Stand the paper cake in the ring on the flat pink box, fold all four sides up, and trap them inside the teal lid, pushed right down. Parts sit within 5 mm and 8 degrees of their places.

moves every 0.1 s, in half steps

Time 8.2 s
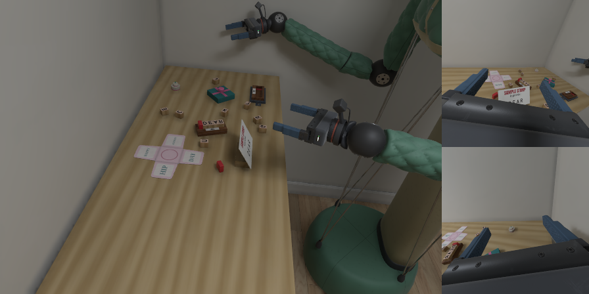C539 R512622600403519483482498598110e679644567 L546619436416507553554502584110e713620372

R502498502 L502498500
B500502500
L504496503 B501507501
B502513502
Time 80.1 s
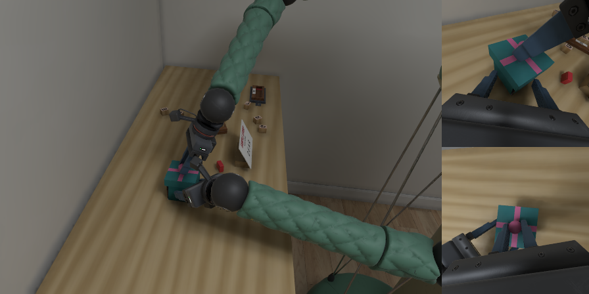C539 R478657418459590488484506598025e553556527 L483669411453562563580500560074e630645339

R505504495509500507500 L523492471
R503504494505500505500 L530484462
R502504498 L533474457
R502504500 L535470455
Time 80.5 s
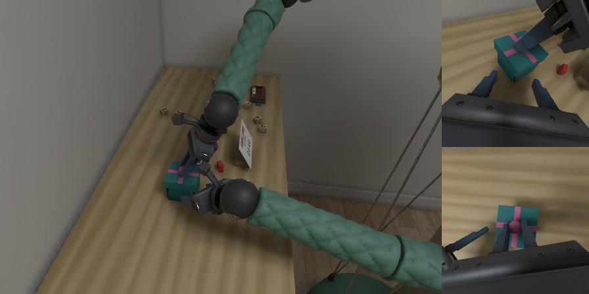C539 R478658417455589492483500599025e552558525 L489666403453562563580500561074e636646333

L530468460
L518480476
R502506498
hold
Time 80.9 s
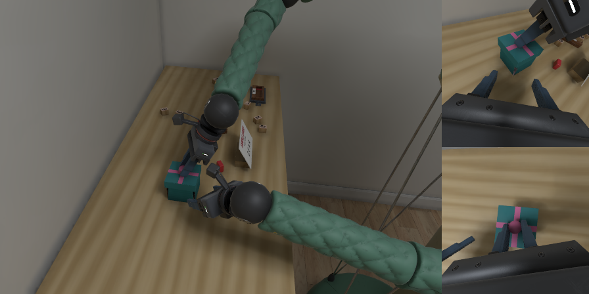C539 R478658417455589492483500599025e552558525 L493662398453562563580500560074e640646330

L500498498
hold
hold
R502496498500500500500
hold
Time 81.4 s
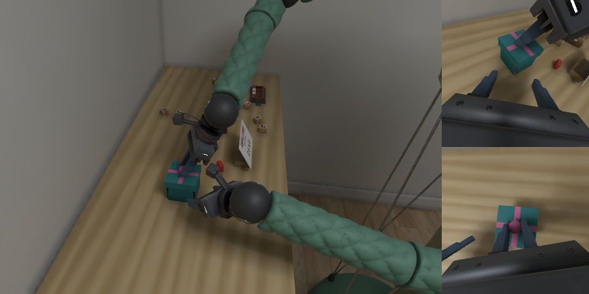C539 R478658417455589492483500599025e552558526 L493662398453562563580499560074e640646330

hold
hold
hold
R503498496500500500521
hold
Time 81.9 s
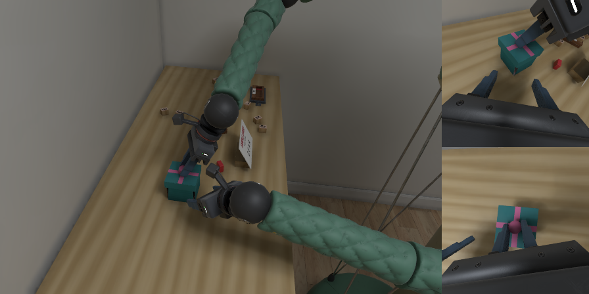C539 R478658417455589492483500599025e552558526 L493662398453562563580500560074e640646330

hold
hold
R504494501
R512480502
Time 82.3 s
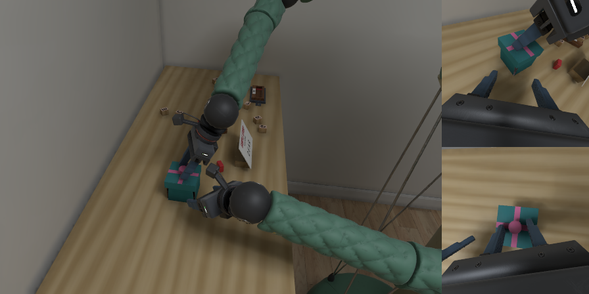C539 R478658417455589492483500599046e552558526 L493662398453562563580499560074e640646330

R520462503 L502496498
R528440502
R532426503
R536420504
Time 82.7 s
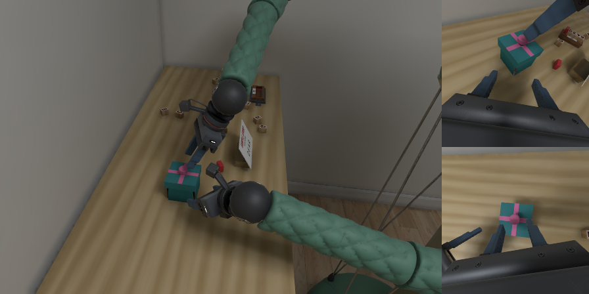C539 R484646418455589492483500599046e554552531 L493661398453562563580500560074e640646330

R534426503
R524446502
R514466498
R506484499
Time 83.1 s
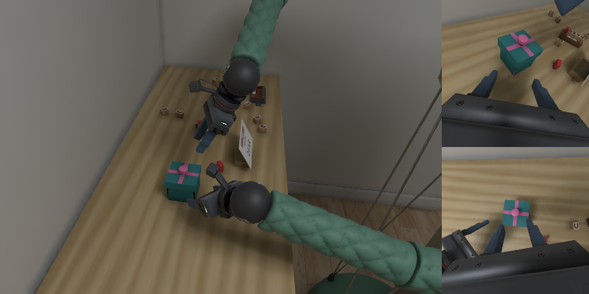C539 R489635419455589492483500599046e556547535 L493662398453562563580500560074e640646330

R502494498
hold
hold
hold
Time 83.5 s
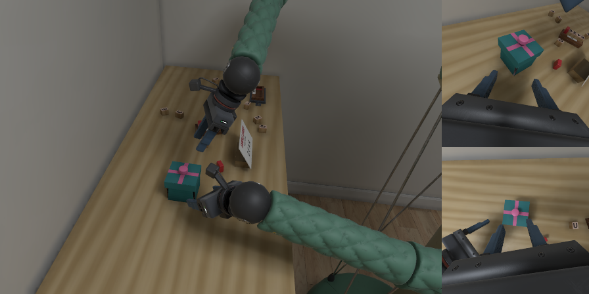C539 R489634419455589492483500599046e556546535 L493662398453562563580499560074e640646330

hold
hold
hold
hold
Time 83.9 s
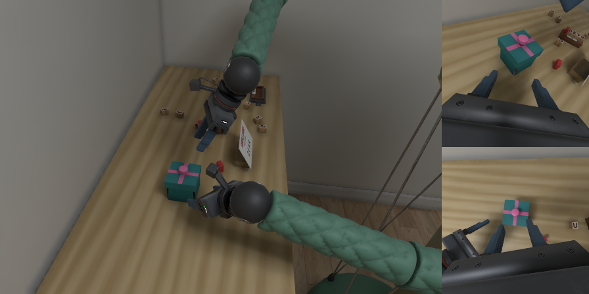C539 R489634419455589492483500599046e556546535 L493662398453562563580500560074e640646330

hold
hold
hold
hold
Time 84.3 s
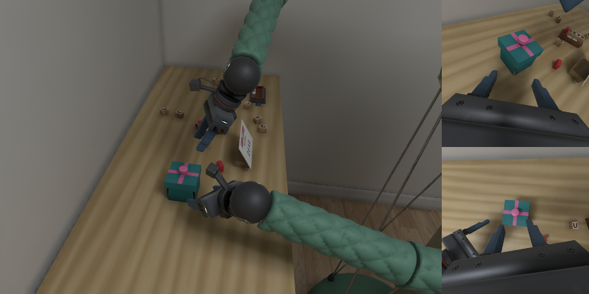C539 R489634419455589492483500599046e556546535 L493662398453562563580500560074e640646330

done
